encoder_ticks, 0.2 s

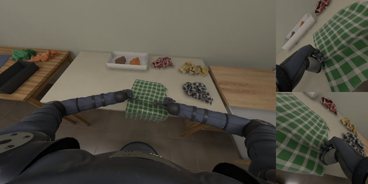R joints 47 43 -89 111 12 -74 92, 465 -150 813, 0 1 -100, 99 -14 0, 0, tips 17 45 119, 20 59 123, 4 59 123, -13 62 121, -28 64 109. L joints 39 40 -74 106 14 -64 67, 495 128 813, 1 0 -100, -99 11 -1, 0, tips 17 -45 120, 20 -59 123, 4 -62 123, -13 -63 122, -28 -64 109. Torso joints 765. Base. Head 8 55. Camera 121 10 1465, 57 8 -82, 14 -99 0
2588,2532,1035,3315,2180,1206,3094,0,17,45,119,20,59,123,4,59,123,-13,62,121,-28,64,109,2491,2501,1204,3253,2205,1315,2815,0,17,-45,120,20,-59,123,4,-62,123,-13,-63,122,-28,-64,109,765,0,0,2048,2138,2674

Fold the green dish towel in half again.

2586,2530,1034,3309,2181,1210,3093,0,17,48,119,20,54,123,4,59,123,-13,59,121,-28,61,109,2490,2498,1203,3247,2206,1318,2814,0,17,-52,118,20,-53,122,4,-59,123,-13,-59,122,-27,-62,109,765,0,0,2048,2139,2674
